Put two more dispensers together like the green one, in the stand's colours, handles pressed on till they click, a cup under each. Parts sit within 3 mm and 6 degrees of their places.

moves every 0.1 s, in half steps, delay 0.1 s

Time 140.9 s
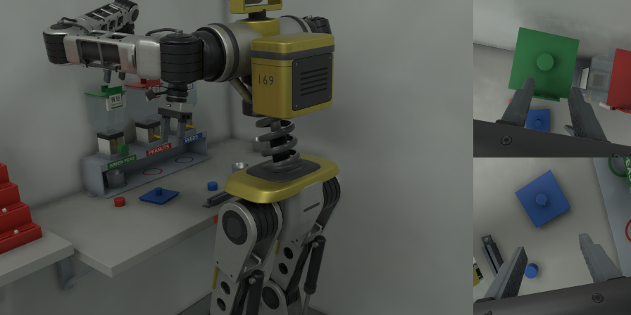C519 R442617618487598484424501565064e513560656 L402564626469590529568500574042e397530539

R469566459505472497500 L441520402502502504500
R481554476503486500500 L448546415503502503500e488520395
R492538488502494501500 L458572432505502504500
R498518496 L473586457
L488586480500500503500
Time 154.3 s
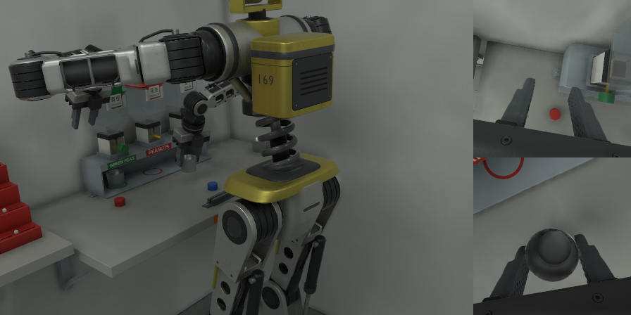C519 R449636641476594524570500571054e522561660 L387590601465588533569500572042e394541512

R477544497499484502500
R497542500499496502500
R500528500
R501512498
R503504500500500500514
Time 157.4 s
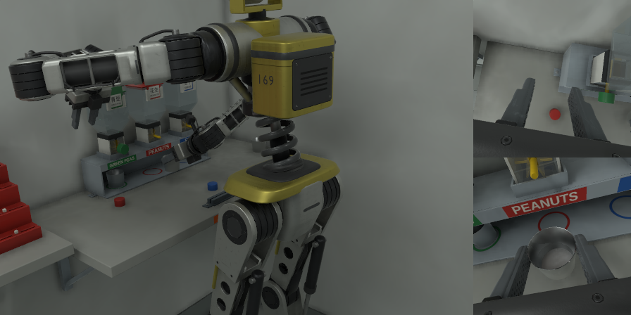C519 R439633647434549557565500576054e526573655 L387590601465588533569500572042e394541512

R488502508
R496500502
hold
hold
R488504511
R472508524
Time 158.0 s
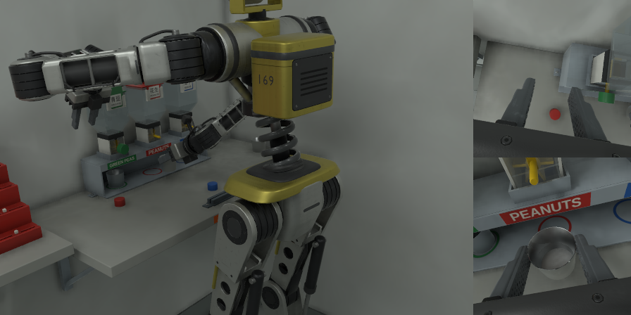C519 R437634649434549557565500576054e525574654 L387590601465587533569500572042e394541512

R462512533
R457514537e472494490
R458516538e470494489
R461514535
R467514527
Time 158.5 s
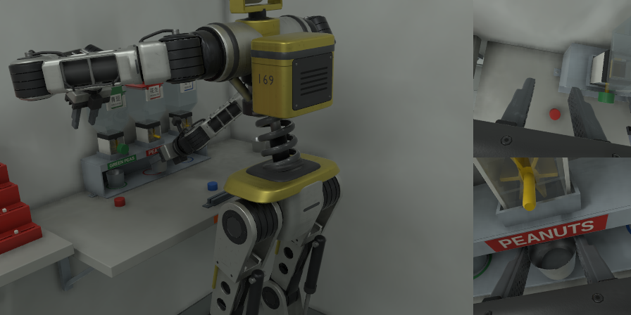C519 R426637659434548557565500576054e518573651 L387590601465587533569500572042e394541512

R475512521
R484510513
R491510508
R495506503
R499502502
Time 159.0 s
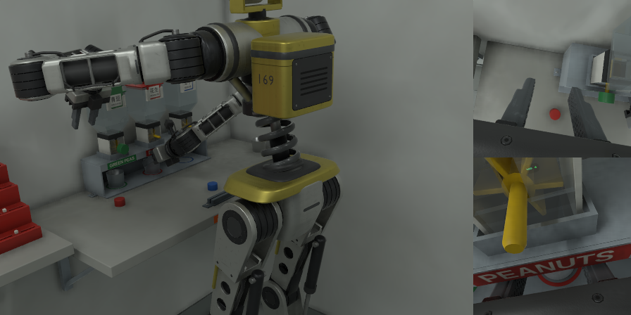C519 R420640663434548557565500576054e515575648 L387590601465587533569500572042e394541512

hold
hold
R500502500501500498517
hold
hold
hold
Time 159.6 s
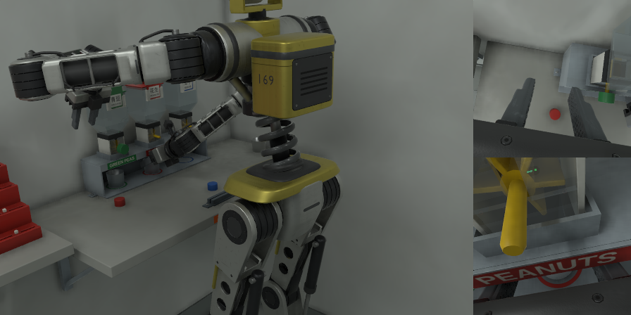C519 R420641663434548557565499576071e515575648 L387590601465588533569500572042e394541512

R507494495
R516488487
R530478476e522488521
R543468463e530484527
R563466471500506500500e541488529
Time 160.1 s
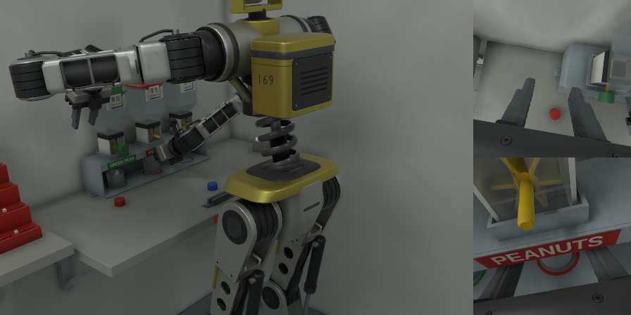C519 R427636658434548557565499576071e519573652 L387590601465587533569500572042e394541512

R583470493500518500500e551494526
R597480523500528500500e556496523
R604490550500536500500e557500519
R607498565500542500508e557500516
R609500569500544500500e557498513
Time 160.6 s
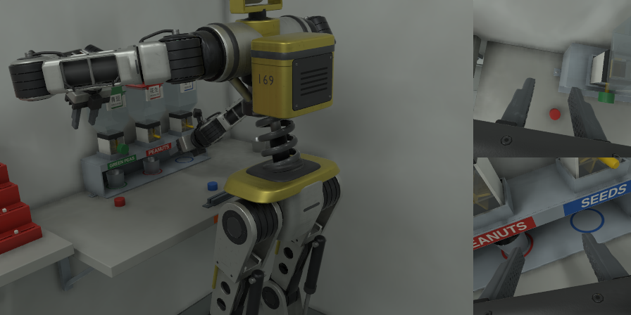C519 R453631665452549573583500555079e535571659 L387590601465588533569500572042e394541512

R610498568500544500500e556496510
R609498566500544500500e555494509
R609498566500544500500e550492508
R610498565501544498500e552490506
R610498562501542498500e550490505
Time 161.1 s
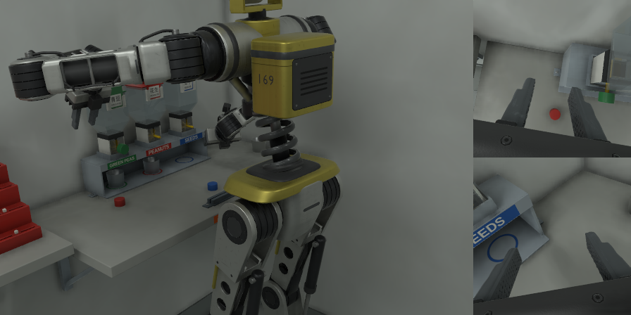C519 R483630684486549586599500517079e550569661 L387590601465588533569500572042e394541512

R608498561502542501500e549486504
R602498558502540501500e544486503
R592498552500536500500e538486501
R568502543498528499500e526490500
R540508536500516500500
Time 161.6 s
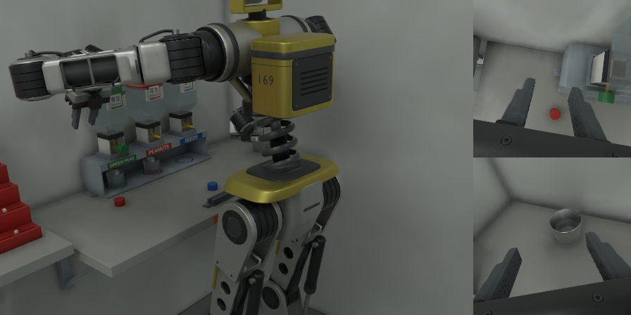C519 R509630699516549586598500482079e561566662 L387590601465587533569500572042e394541512

R518508522500506500500
R505504509
hold
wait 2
R500500500
R502508507
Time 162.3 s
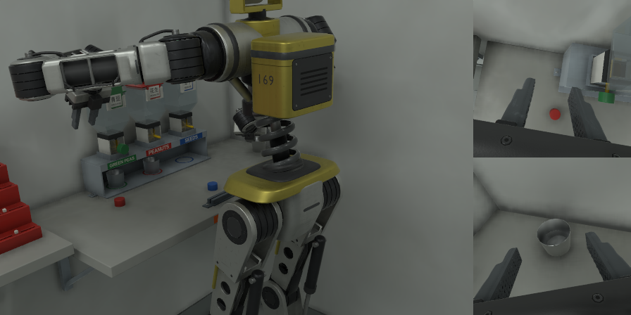C519 R511631702518549585598500479079e562566662 L387590601465587533569500572042e394541512

R503520518
R507534532
R512542549
R512538551
R508526540
